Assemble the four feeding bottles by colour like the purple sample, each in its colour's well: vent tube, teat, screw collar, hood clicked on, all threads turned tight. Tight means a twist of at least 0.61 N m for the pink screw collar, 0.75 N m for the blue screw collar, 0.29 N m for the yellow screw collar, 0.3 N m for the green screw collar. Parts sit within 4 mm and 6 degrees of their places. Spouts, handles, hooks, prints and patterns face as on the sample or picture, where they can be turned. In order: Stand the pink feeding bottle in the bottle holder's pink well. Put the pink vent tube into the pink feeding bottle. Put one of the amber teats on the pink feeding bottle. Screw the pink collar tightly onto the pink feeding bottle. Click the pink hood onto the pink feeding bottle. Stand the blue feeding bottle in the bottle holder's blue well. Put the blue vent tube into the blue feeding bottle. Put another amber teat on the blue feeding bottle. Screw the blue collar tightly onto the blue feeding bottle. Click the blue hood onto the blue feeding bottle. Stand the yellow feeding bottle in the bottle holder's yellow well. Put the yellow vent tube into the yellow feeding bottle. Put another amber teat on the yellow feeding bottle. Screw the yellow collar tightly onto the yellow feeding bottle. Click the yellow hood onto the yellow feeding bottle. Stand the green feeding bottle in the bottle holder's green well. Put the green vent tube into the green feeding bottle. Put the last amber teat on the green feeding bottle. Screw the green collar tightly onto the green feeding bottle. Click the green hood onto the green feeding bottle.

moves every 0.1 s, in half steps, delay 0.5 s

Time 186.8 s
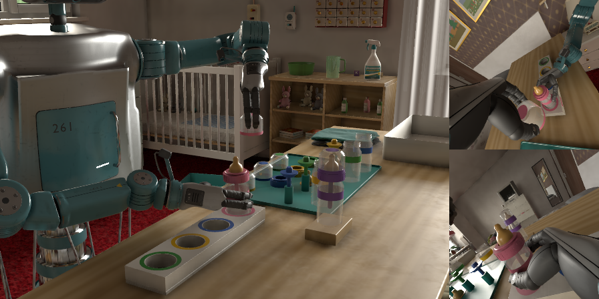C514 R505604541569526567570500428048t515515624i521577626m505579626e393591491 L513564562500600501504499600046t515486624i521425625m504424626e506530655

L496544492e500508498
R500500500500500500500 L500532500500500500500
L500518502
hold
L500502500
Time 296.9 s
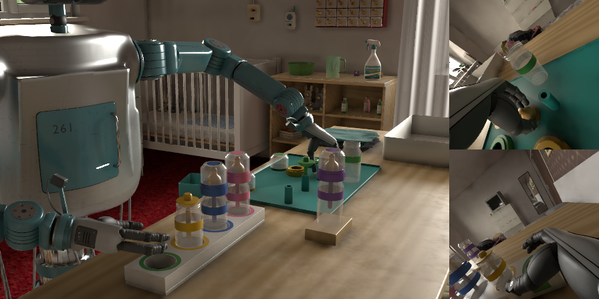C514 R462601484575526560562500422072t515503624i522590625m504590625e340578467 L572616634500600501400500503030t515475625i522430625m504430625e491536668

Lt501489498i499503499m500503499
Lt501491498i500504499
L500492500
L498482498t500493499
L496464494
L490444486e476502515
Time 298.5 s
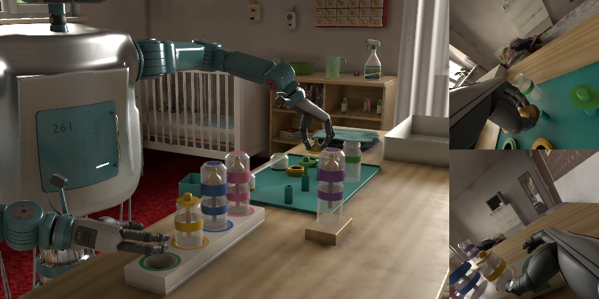C514 R462601484575526560562500422072t515503624i522590625m504590625e340578468 L563594620500600500400500505024t515472625i521433625m504433625e485535672

L440476411500508502500
L440476411500508502500
L440474413500508500500
L440474413500508500500
L440474411500508502500
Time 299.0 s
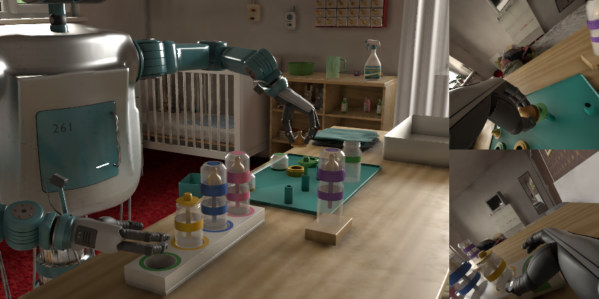C514 R462601484575526560562500422072t515503624i522590625m504590625e340578467 L547584598501600500401501513023t515472624i521434625m504433625e492535668

L442474411500508502500
L442474411500508500500e558472395
L440474413500508500500
L440474411500508500500
L440474411498508502500
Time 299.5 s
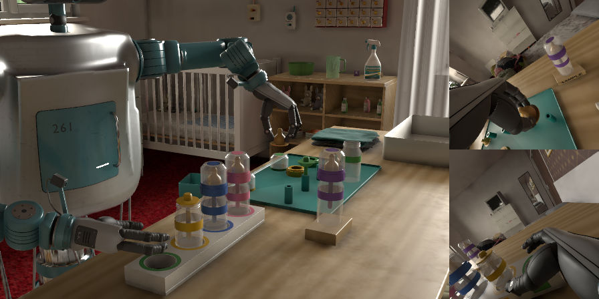C514 R462601484575526560562500422072t515503624i522590625m504590625e340578467 L531578574501600500402500520023t515472624i521434625m504433625e508532653

L440476413500508502500
L440476411500508500500e501456380
L438476411500508500500e489446386
Re502500502 L438476411498508500500e474438393
L440484411498508500500e468454397
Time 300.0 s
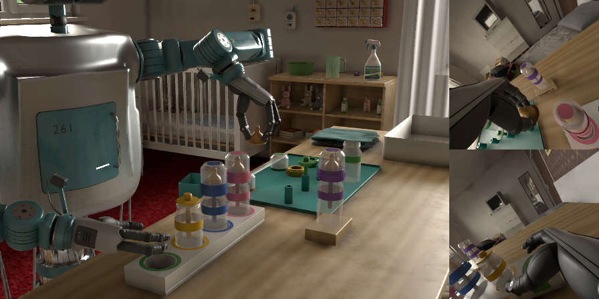C514 R462601484575526560562500422072t515503624i522590625m504590625e340578467 L515570551501600500404500526023t515472624i521434625m504433625e522525624

L440490409500508500500e466474399
L440502411500508502500e462490403
L440516413498508500500
L448536423498506500500
L459558439498504500500
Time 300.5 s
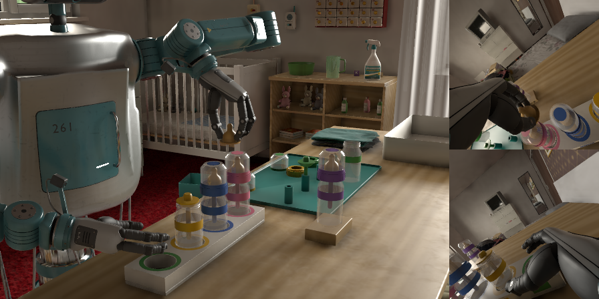C514 R462601484575526560562500422072t515503624i522590625m504590625e340578467 L499564527500600500406500533023t515472624i521434625m504433625e521513592

L473568461
L486562484500502500500
L496546496
L500532500
L500518500e500506498
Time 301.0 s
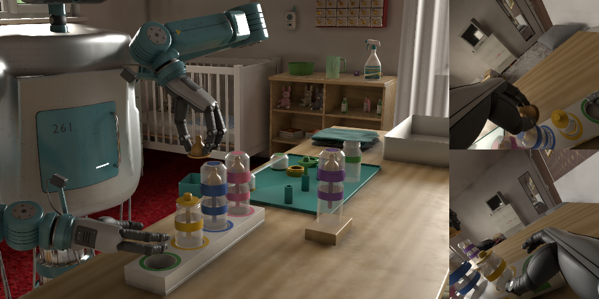C514 R462601484575526560562500422072t515503624i522590625m504590625e340578467 L484567504500600500408500539023t515472624i521434625m504433625e510511567

L500508500e500498500
Li499506498m500504499
L500500500
hold
hold
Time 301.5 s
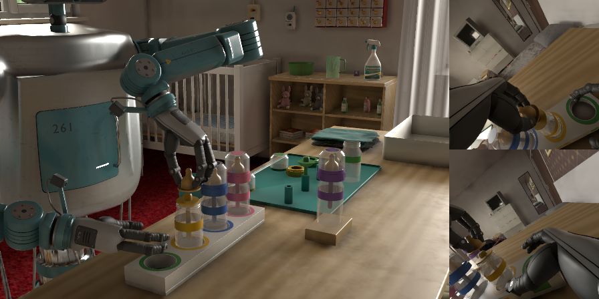C514 R462601484575526560562500422072t515503624i522590625m504590625e340578467 L480581499500600500408500540023t515472624i521434625m504433625e508519559

L498508502t500494499i500504499
L496518504
L498522502
L500518500t500493498m501503499
L500510500
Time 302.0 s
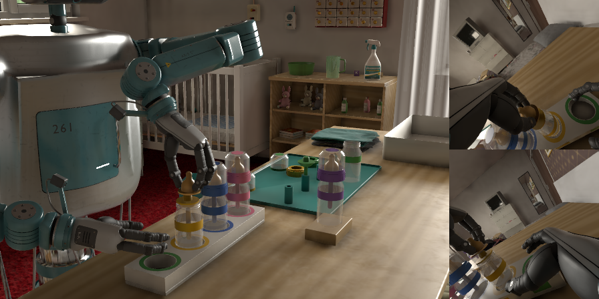C514 R462601484575526560562500422072t515503624i522590625m504590625e340578467 L480582499500600500409500540023t515472624i521434625m504433625e508519559

hold
hold
L500502500t500494499i500503499m500502499
Lt500498500i500501500m500501500
L500502500t500501500i500499500m500499500
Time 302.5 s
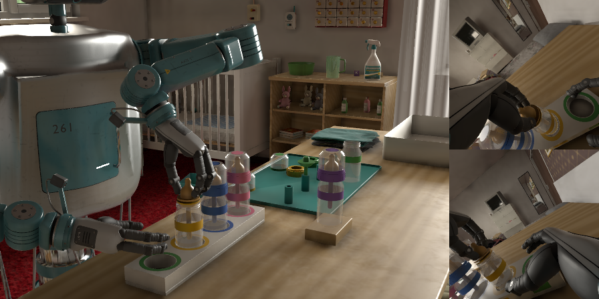C514 R462601484575526560562500422072t515503624i522590625m504590625e340578467 L480586499500600500409500540024t515473625i521434625m504433625e508522559

L500500500t500501500i500498500
L500488500t500502500i500498500m500498500
L502472500t500502500i500497500m500497500
L506450504t500506500i500494500m500494500
L514434512t500511500i500489500m500489500e505458522
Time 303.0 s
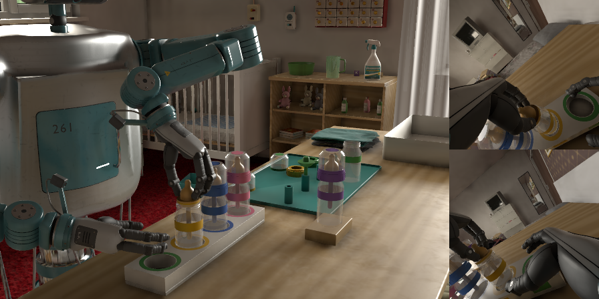C514 R462601484575526560562500422072t515503624i522590625m504590625e340578467 L480586499500600500409500540025t515473624i521434625m505433625e508522559

L533430531500496500500t500515500i500485500m500486500
R502500502 L555436549500492500500t500517500i500483500m500484500
R514504512 L571456564500490500500
R527504525 L576474572500488500500i500494500
R539504533 L576492578500486500500t501503500e538500595
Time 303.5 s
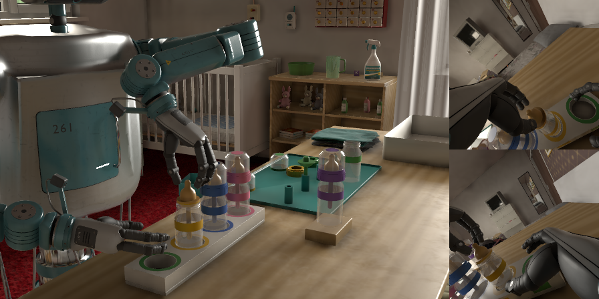C514 R462601484575525560562500422072t515503624i522590625m504590625e340578467 L480579500500600500409500540035t515478624i521428625m505428625e508519560

R545504537 L574502580500486500500e532504599
R545506537 L572512582502486500500e526514597
R543504535 L570516584502486500500e520522600
R533504529 L568520586502486500500e512524600
R525502523 L566522588500486500500e504526604
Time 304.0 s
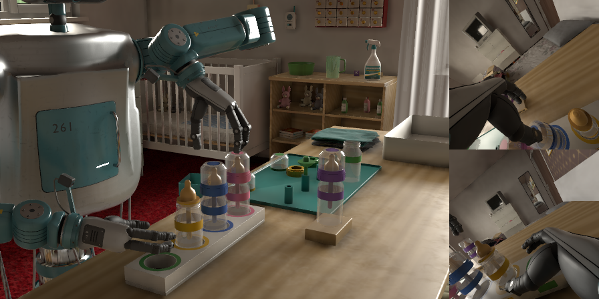C514 R466602487575526561563500422072t515503624i522590625m504590625e343579468 L496566515500600500405500533071t515496625i521410625m504410625e517512578

R520504516 L562522589500486500500
R518502514 L560522589500486498500
L556522591502486498500
R504500502 L554522593502486500500
R500500500 L550522595500486500500
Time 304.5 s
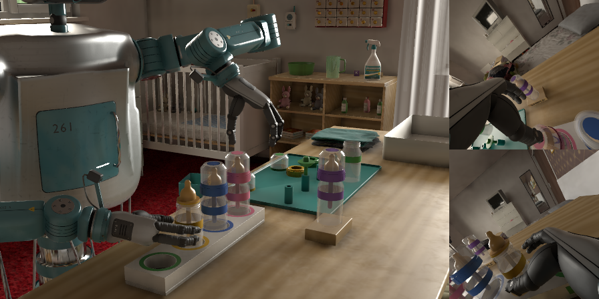C514 R476603496575526560562500422072t515503624i522590625m504590625e355584470 L515570537500600500402500520072t515497625i521410625m504410625e523516605

L548522597500486500500
L546522599502486500500
L544522599502486500500
L540522599500486498500
L538522601500484498500e430532568
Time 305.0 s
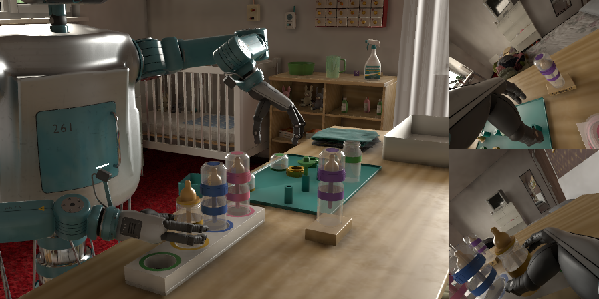C514 R479603498575526560562500422072t515503624i522590625m504590625e358586471 L531576561500600500400500508072t515497625i521410625m504410625e519525633

L534524603500486500500e429534562
L532526601500486500500e429532554
L528530601500486500500
L526536601500486500500
L522542601502488500500
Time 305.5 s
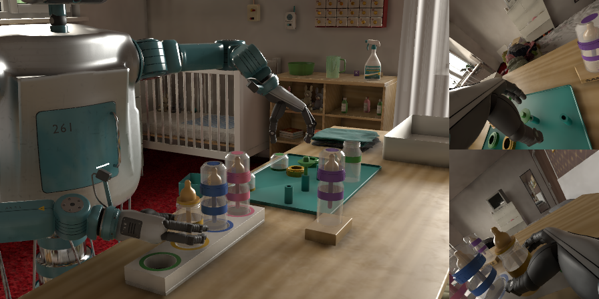C514 R479603498575526561563500422072t515503624i522590625m504590625e358586471 L542582588500600500400500495072t515497625i521410625m504410625e504534657

L518548596502488500500
L514558584500492498500e452512521
Re500500496 L512564568500494498500e464514513
Re498502504 L507560546e480512506
L503550526e490508502
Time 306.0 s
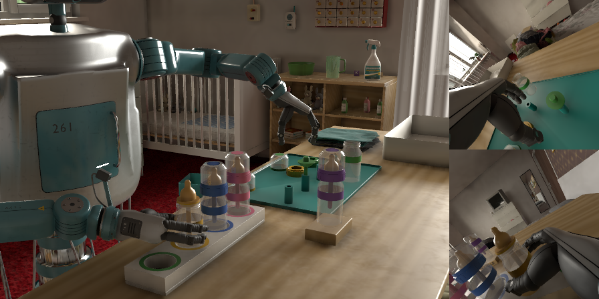C514 R479603498575526560563500422072t515503624i522590625m504590625e358586471 L550590615500600500402500482072t515497625i521410625m504410625e486541671

L502538512
L500526504
L500512500
hold
L500500500
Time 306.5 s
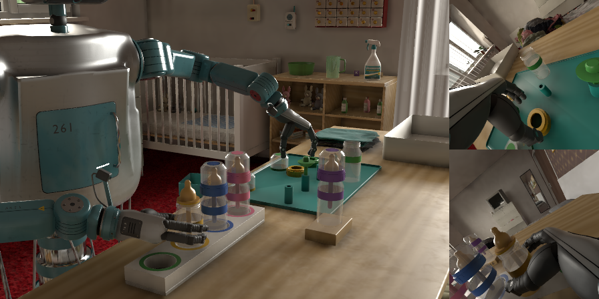C514 R479603498575526560562500422072t515503624i522590625m504590625e358586471 L553605633500600500403500477072t515497625i521410625m504410625e475544675

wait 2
Rt500504500i500495500m500495500 L500512500
L498522500
Rt500504500i500495500m500495500 L500526500
Rt500504500i500495500m500495500 L500524498
Rt500504500i500495500m500495500 L500520500
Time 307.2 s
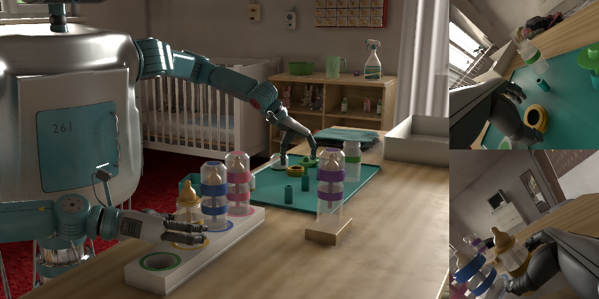C514 R479603498575526560562500422072t515503624i522590625m504590625e358586472 L553610634500600500403500476072t515497625i521410625m504410625e475545675

Rt500504500i500495500m500495500 L500516500
Rt500504500i500495500m500495500 L500510500
Rt500504500i500495500m500495500
Rt500499500i500495500m500495500
Rt500506500m500498500
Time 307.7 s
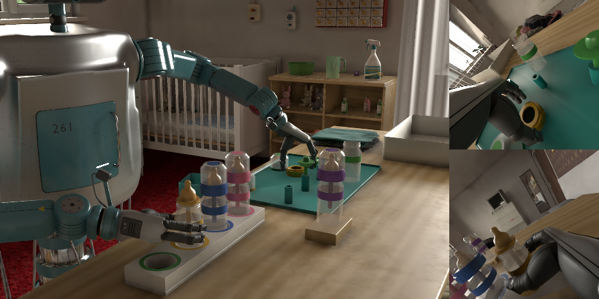C514 R479603498575526560562500422062t515508624i521584625m504585625e358586472 L553615634500600500403500476072t515497625i521410625m504410625e476545675

Rt501523497i499487498m500494499
Rt503539491i499479495m500490497
Rt504541488i499475493m500487496
Rt504542487i499472492m500484495
Lt500498500i500504500m500503500
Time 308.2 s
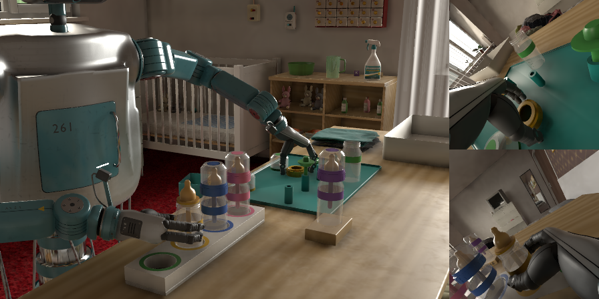C514 R479603498575526560562500422052t515511625i521578626m504578626e358586471 L553617634500600500403500476072t515497625i521410625m504410625e477545674

Rt503541487 Lt500496500i500506500m500505500
Lt500496500i500506500
Lt500496500i500506500m500505500
Lt500496500i500506500m500505500
Lt500496500i500505500m500505500
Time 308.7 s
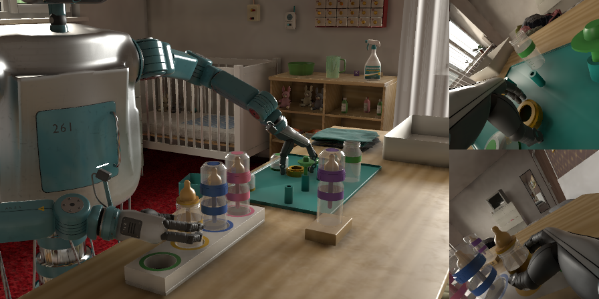C514 R479603498575526560562500422048t516514624i521577625m504577625e358586472 L553617634500600500403500476072t515497625i521410625m504410625e477545674

Lt500496500i500505500m500505500
Lt500496500i500505500m500505500
Lt500501500i499500500m500505500
Lt500499500i500501500m499500500
Lt500488499i500507499m500503499
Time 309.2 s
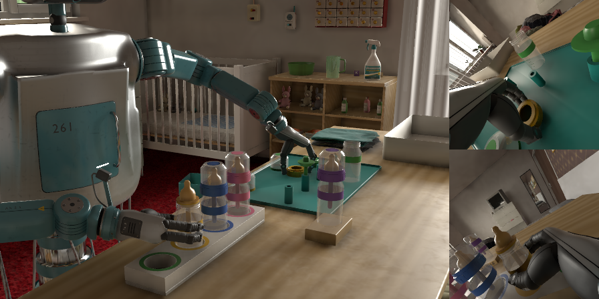C514 R479603498575526560563500422048t515514624i521577625m504577625e358586471 L553617634500600500403500476059t516492625i521418625m505417625e477545675

Lt501475497i500514498m500506498
L500498500t502469494i499519496m500509497
L500488498m500509498
L500474496t502470494i499520496m500512498
L498454488i499521496e494496504
L497438474m501512497e502496500
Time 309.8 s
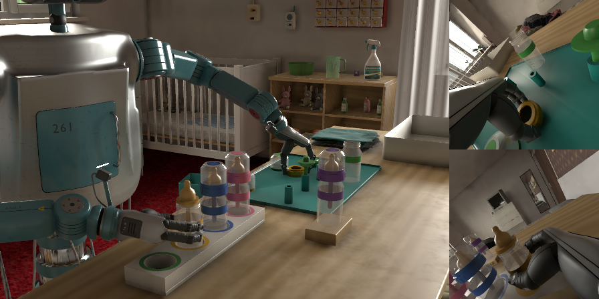C514 R479603498575526560562500422048t515514624i521577625m504577625e358586471 L553617634500600500403500476053t515490624i521422625m504422625e477545675

L493428452e516494494
L490426434e534490487
L486432420e548488479
Rt502541487 L484442410e561488471
L482450404e571486462
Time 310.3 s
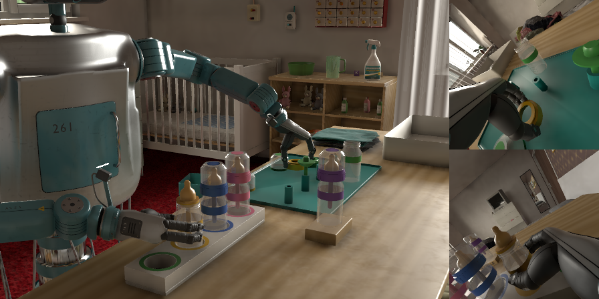C514 R479603498575526560562500422048t515514624i521577625m504577625e358586471 L553610632500600500403500476050t516488624i521423625m504422626e476545675

L478456403
L474462401
L472466399
L468468399
L466470401
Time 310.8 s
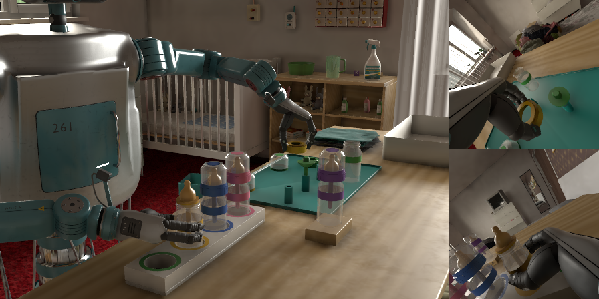C514 R479603498575526560563500422048t515514624i521577625m504577625e358586472 L549592612500600500403501476050t516488625i521423625m504423625e485542671

L462472403
L460472403
L458472403e550456395
L456470405e541452389
L452470407e529454391
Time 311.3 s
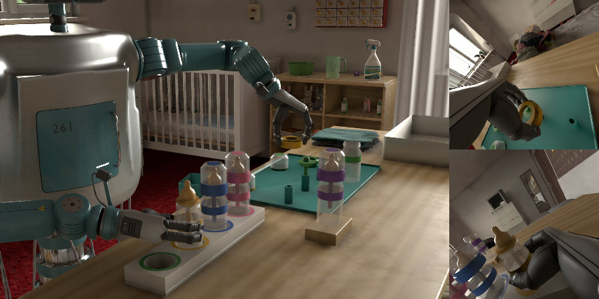C514 R479603498575526560562500422048t515514624i521577625m504577625e358586472 L542583586500600500403501476050t516488625i521423625m504423625e506534655

L448472407e519460388
L446472409e505446388
L444472411e489426390
L442470413e474420393
L440470415e462426397
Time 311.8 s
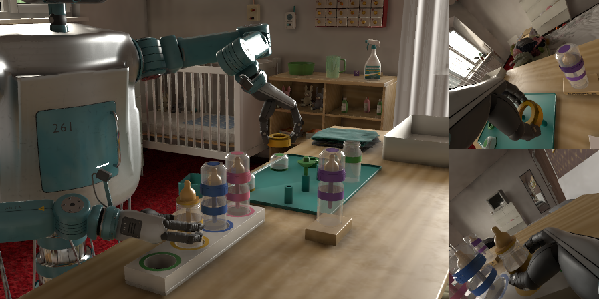C514 R479603498575526560562500422048t515514624i521577625m504577625e358586472 L531575561500600500403501476050t516488625i521423625m504423625e520523629

L438472415e456440401
L436474416e454458405
L432478418e444460409
L428482420t501469494e440468413
L426492420e442486415
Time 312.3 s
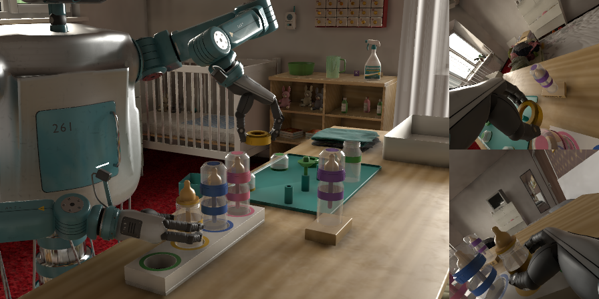C514 R479603498575526560562500422048t515514624i521577625m504577625e358586472 L516567537500600500403500476050t516488625i521423625m504423625e520507599

L426502422
L428522430
L431542438
L451566455
L473580473e479544456
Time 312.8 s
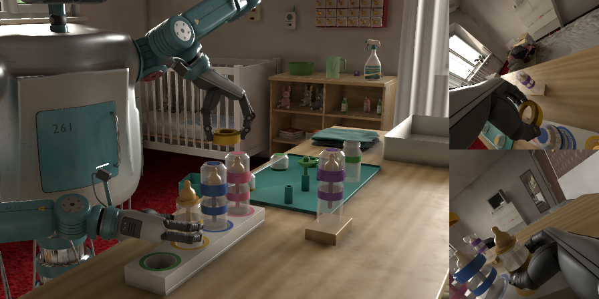C514 R479603498575526560562500422048t515514624i521577625m504577625e358586471 L498561515500600500403501476050t515488625i521423625m504423625e506494573

L490574490
L496556498
L500538502e508530492
L500526500
L500514500
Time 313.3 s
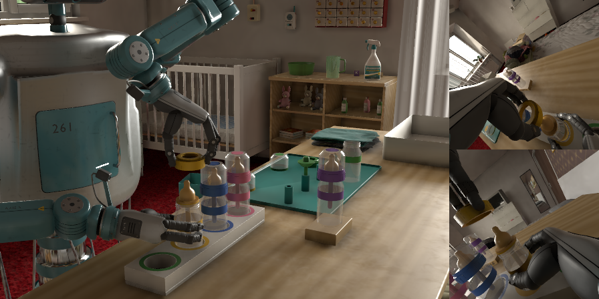C514 R479603498575526560562500422048t515514624i521577625m504577625e358586471 L481572499500600501403500476050t515488625i521423625m504423625e493500552

hold
hold
hold
hold
L502500498
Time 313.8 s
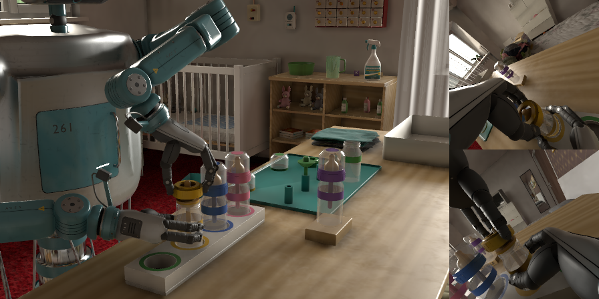C514 R479603498575526560562500422048t515514624i521577625m504577625e358586471 L480584499500600500403500476050t515488625i521423625m504423625e493509548

L502502496
L502506496
L500508498
L500508500
L500508500
Rt501541487m501485496
L498502502
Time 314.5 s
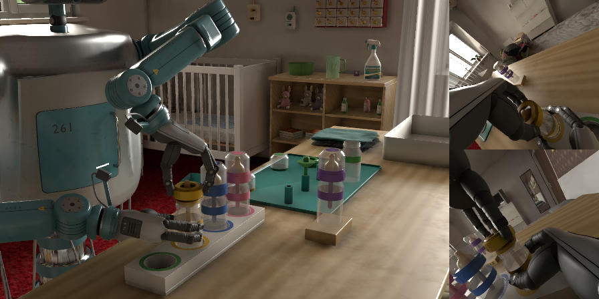C514 R479603498575526560562500422048t515514624i521577625m504577625e358586471 L481584498500600500403500476050t515488625i521423625m504423625e493509548

L496500502
hold
L500500498
L504502498
L504506500
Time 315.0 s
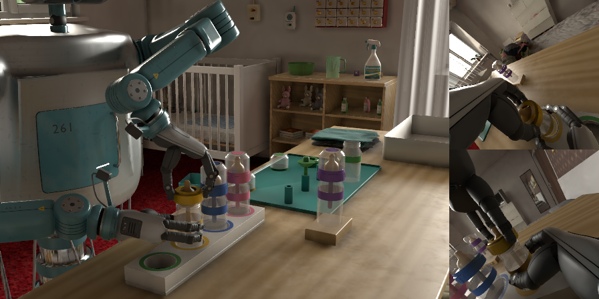C514 R479603498575526560562500422048t515514624i521577625m504577625e358586471 L481586498500600500403500476050t515488625i521423625m504423625e493510547

L502508500
L500510500
L498510500
L498508500
L500506500
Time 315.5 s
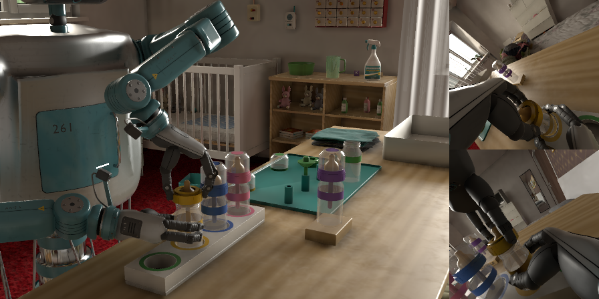C514 R479603498575526560562500422048t514514624i521577625m504577625e358586471 L480587498500600500403500477050t515488625i521423625m504423625e492510547

hold
hold
hold
L500504500500522502500
L498504498500546502500
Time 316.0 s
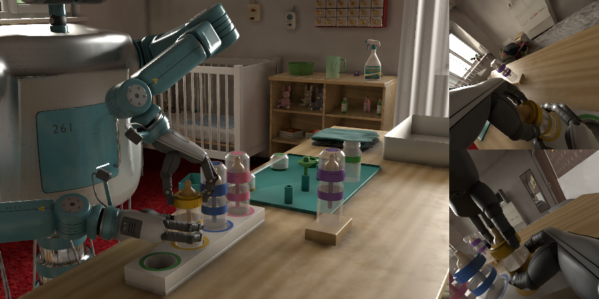C514 R479603498575526560562500422048t514514624i521577625m504577625e358586471 L480589498500600500403500476050t515488625i521423625m504423625e493512547

L498504498500574500500
L498504498500596500500e551496549
L498504498500606500500
L498504500500608502500
Rt503541487 L496504500500610502500e554494575
L496504500500610500500
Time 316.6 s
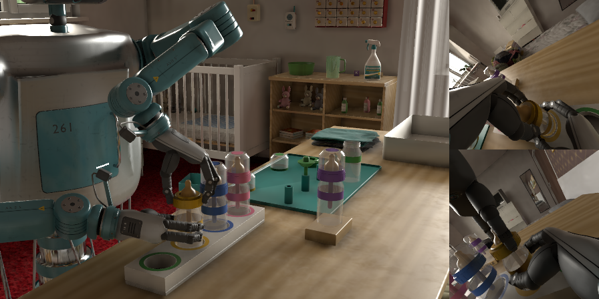C514 R479603498575526560562501422048t514514624i521577625m504577625e358586471 L480589498500600500400500498050t515488625i521423625m504423625e495511549

L496504502500610500500e540496573
L498504502500606500500
L498504502500584502500
L498504502500562502500e500480516
L498504502500552500500
